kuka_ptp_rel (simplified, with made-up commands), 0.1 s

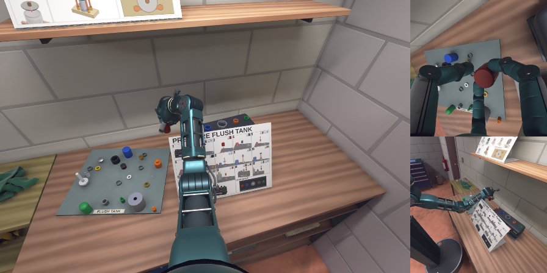R joints -5 51 70 45 -67 139, 720 176 231, 31 36 -88, -57 -67 -47, 28, tips 0 -17 150, 22 12 152, -22 13 152. Torso joints 683. Base. Camera 112 0 751, 71 0 -70, 0 -100 0

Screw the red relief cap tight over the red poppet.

PTP_REL {A1 1.91, A2 1.01, A3 -0.61, A4 0.15, A5 -0.69, A6 -0.14}
GRIP(13.8)
